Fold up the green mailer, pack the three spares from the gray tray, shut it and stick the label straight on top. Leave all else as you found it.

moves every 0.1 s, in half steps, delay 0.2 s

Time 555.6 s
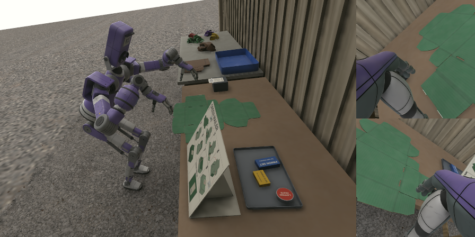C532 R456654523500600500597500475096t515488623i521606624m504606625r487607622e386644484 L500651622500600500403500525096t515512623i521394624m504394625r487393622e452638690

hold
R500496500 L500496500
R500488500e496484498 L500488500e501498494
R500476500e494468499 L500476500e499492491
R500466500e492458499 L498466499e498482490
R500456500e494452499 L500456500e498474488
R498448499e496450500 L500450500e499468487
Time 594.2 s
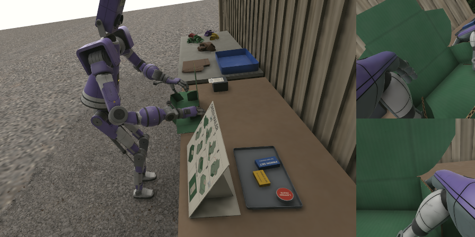C532 R505681550532567567594471484096t525486623i521599626m504606625r487607622e402637492 L485664596545586478422550538070t513496624i521411626m504411625r488410622e405630681

Ri502498500 L488506486t502501500i500498500m500498500r500498500
Rt465507496i502497501 L496472505t502506500i500495500m500495500r500495500
Ri502495502 L491436516t502505500i500498500m500498500r500498500
Rt467507497 L482444542499498497500t502510500i500494500m500494500r500495500e492462549
Ri501496501 L475476570498494495500t502514498i500491500m500491500r500491500
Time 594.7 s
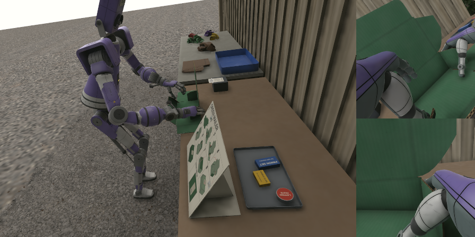C532 R505681551532567567594471484096t524487623i521599626m504606625r487607622e402637492 L480663590545586478422550538074t515497625i521408626m504407625r488407622e402636675

Rt468508498 L470504590497492492500t501514498
L466518601495490491500
Rt469507498 L466524605496490490500t499500500e409442550
Rt468507498 L466526605496490490500t499499500i500496499m500495500r500496500
L465532598496490490500t499500500r500495500
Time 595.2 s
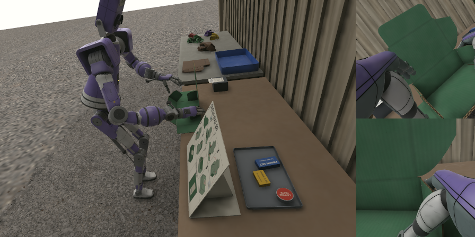C532 R505681550532567567594470485096t525486623i521599626m504606625r487607622e402637492 L472659610552583478423556531096t517513623i521398626m504399625r488398622e390624690

Rt467508498 L464542589498492490500
Ri500496501 L463554571499492493500r500499500e391510454
Ri500495501 L464566554499492497500e434508465
L467570542499494497500e484496496
Rt467507497 L464578543500494496500e517488516
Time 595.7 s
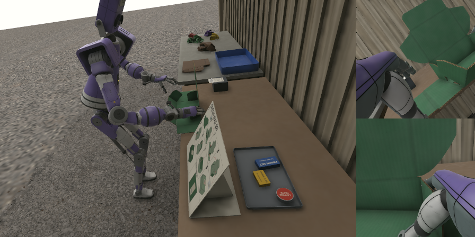C532 R505681551532567567594470485096t525487623i521599626m504606625r487607622e402637492 L463669633560578480426563524096t515512623i521396625m504394625r487393622e363617689

Ri501495501 L463588545499494493500e529498514
Ri501494501 L476598531499496493500e532528492
Ri501494502 L497602512498500495500e534554471
Rt466508497i501493502 L515592500497500497500
Ri501494502 L525570498
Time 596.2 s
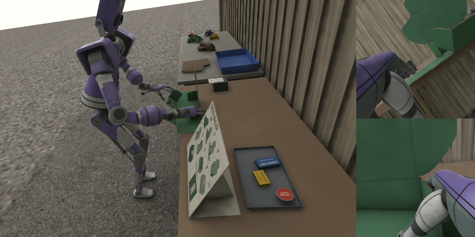C532 R505681551532567567594470485096t524486623i520597626m504606625r487607622e402637492 L455691643565574482429567521096t515512623i521396625m504394625r488393622e365618690

Rt466509497i501494501 L518538499502500501500
L508514501
Rt469510498i501494501
hold
hold
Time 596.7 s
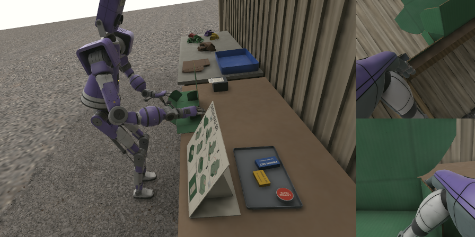C532 R505681551532567567594470484096t524486623i520598626m504606625r487607622e402637493 L458703643566573481430568521096t515512623i521396625m504394625r488393622e372628683

Rt470509498 L503502499
Ri502495501 L516502498
L542502498
Rt471509499i501494502 L555494499
Ri501493502 L546482500
Rt472509499i501494501 L528464501500498500500
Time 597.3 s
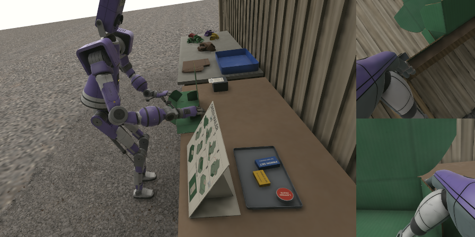C532 R505681551532567567594470485096t525486623i521598626m504606625r487607622e402637492 L463703642566573481430568520096t515512623i521396625m504394625r487393622e374629683

L513448501
Ri501495501 L508434497e473474517
L507426490e467476512
Ri501495501 L506426476e461486501
Rt472509499 L504432465499500497500e459500485
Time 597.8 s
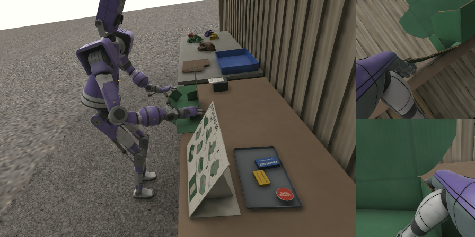C532 R505681550532567567594470485096t526487623i521598626m504606625r487607622e402636492 L469691642566573482430568520096t515512623i521396625m504395626r487393622e373626686

Ri501493502 L505436457498498495500m500498499
Rt473508499i500492502 L503440451499496493500
Ri500493502 L501446442499496493500
L500454433497494492500
Rt474509500i501493501 L501468426497492492500i500497499m500501500e455548387
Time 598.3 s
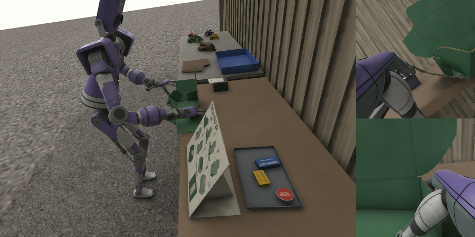C532 R505681550532567567594470485096t526486623i521599626m504606625r487607622e402636492 L469673632569571482432571518096t515512623i521396625m504393625r488393622e362627680

L501484420500492496500e459548363
Rt475509500 L503496416501494498500i501497499e472538366
Ri501495501 L504498419i501498499e493524405
Rt475508500 L506498429499500502500e509518454
L512496446501504507500i502499500e525514502
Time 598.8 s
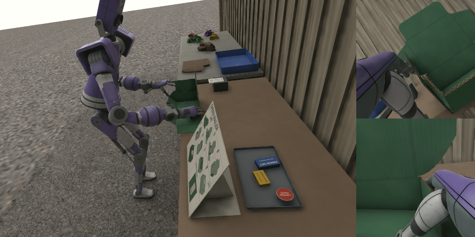C532 R505681550532567567594470486096t527487623i521597626m504606625r487607622e402636492 L469667613573567486434574513096t515512623i520393624m504394625r488393622e351638650

Ri500494501 L514496458502506510500e546512546
Ri500493502 L514498462504508510500i504497499e560512567
Rt475508500 L526496470505508519500e601510595
L542492479509508534500i504500500e646506606
Rt475507500 L551498487513508547500t500499500e666498586
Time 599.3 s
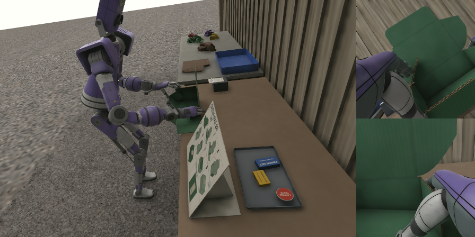C532 R505681550532567567594470486096t527487623i521599626m504606625r487607622e403636492 L472666600568572484430570515096t515513623i520393624m504394625r488393622e358641651

L556512491515510552500e663494552
Rt476508501 L553518494517514553500
L541522496518520549500t500498501
Ri501492502 L524520499519526543500
Rt473508500i501493501 L508520506516532535500
